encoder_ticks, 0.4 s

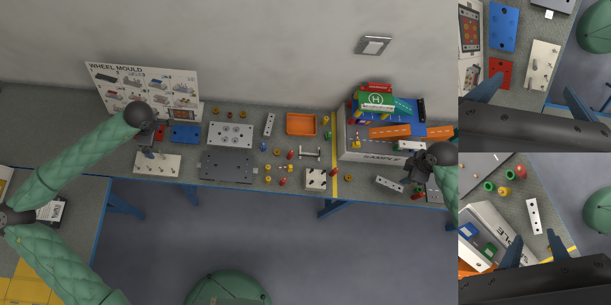R joints 99 89 -85 108 95 -103 -45, 595 -655 165, 0 1 -100, -90 43 1, 44. L joints 96 54 -79 110 -81 103 -39, 716 268 202, 0 0 -100, -99 10 0, 110. Torso joints 497. Base. Camera 280 -7 1248, 35 0 -94, 0 -100 0
3176,3056,1083,3273,3127,872,1539,44,3145,2661,1145,3296,1125,3224,1608,110,497,0,0,2048

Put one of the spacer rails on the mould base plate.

3109,3071,1055,3291,3095,962,1535,44,3145,2661,1145,3296,1125,3224,1608,110,497,0,0,2048
